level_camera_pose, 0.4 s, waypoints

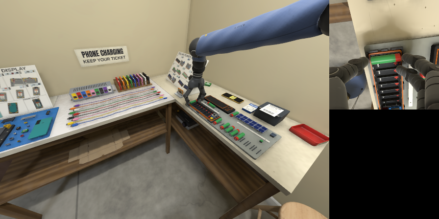R 207 431 678, 3 100 1, 95 -3 32, 67, tips 0 -46 177, 15 49 179, -15 39 178. Camera 474, 0 60 80, 100 0 0
R552608420503600501595497532067t500500500i500500500m500500500

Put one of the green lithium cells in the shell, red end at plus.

R552606420503600501595497532071t500499500i500497500m500510501
